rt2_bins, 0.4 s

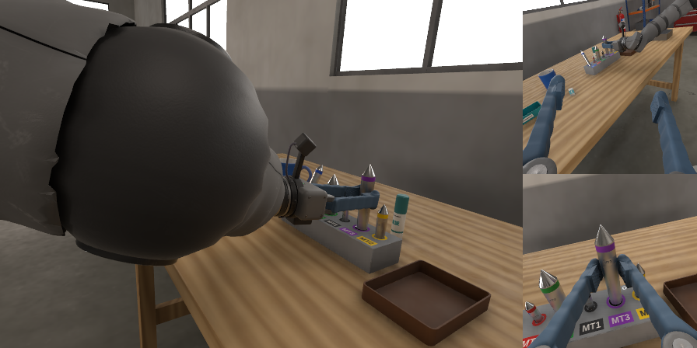R 791 -172 112, 98 -18 -9, -18 -98 -1, 22. L 352 331 203, 62 -77 -13, -75 -55 -37, 124. Camera 325 -519 286, 54 80 -25, 83 -55 5

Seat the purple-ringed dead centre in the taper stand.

0 128 128 126 128 128 128 255 128 128 128 128 128 128 0
